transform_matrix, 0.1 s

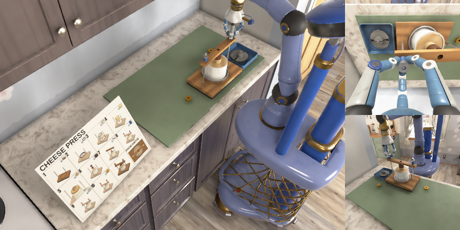R 436 -99 241, 0 1 -100, 50 87 1, 13, tips 0 -13 146, 13 8 147, -13 7 146. Base. Camera -229 1039 1231, 43 -45 -78, -74 -68 -1
matrix: -0.866 0.501 0.002 0.436 0.501 0.865 0.010 -0.099 0.003 0.010 -1.000 0.241; gripper: 0.013; thumb: 0.000 -0.013 0.146; index: 0.013 0.008 0.147; middle: -0.013 0.007 0.146
base: 0.000 0.000 0.000

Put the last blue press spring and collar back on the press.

matrix: -0.866 0.501 0.003 0.436 0.501 0.865 0.010 -0.099 0.002 0.010 -1.000 0.235; gripper: 0.000; thumb: 0.001 -0.002 0.140; index: -0.003 -0.002 0.137; middle: 0.001 0.001 0.138
